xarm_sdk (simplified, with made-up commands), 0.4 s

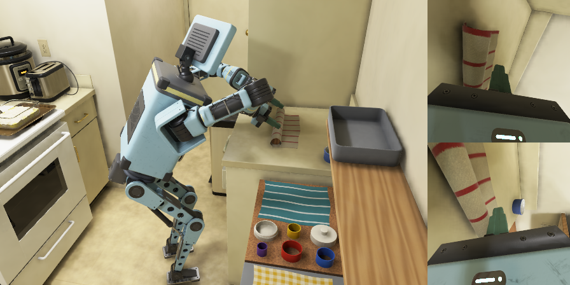R 542 -130 82, 76 -38 -53, 48 -23 85, 0. L 646 81 82, 76 -38 -53, 48 -23 85, 0. Base. Camera -69 -1516 867, 18 85 -50, 97 -22 -4
right.set_servo_cartesian([541.6, -129.7, 82.2, 121.9, 0.1, 63.8])
right.set_gripper_position(0)
left.set_servo_cartesian([646.4, 80.8, 82.3, 122.1, 0.4, 63.5])
left.set_gripper_position(0)
base.move(0.0, 0.0, 0.0)

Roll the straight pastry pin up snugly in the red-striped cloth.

right.set_servo_cartesian([538.1, -127.4, 62.2, 122.0, 0.2, 63.8])
right.set_gripper_position(1)
left.set_servo_cartesian([642.3, 83.5, 62.0, 122.3, 0.5, 63.5])
left.set_gripper_position(1)
base.move(0.1, 0.1, 0.0)
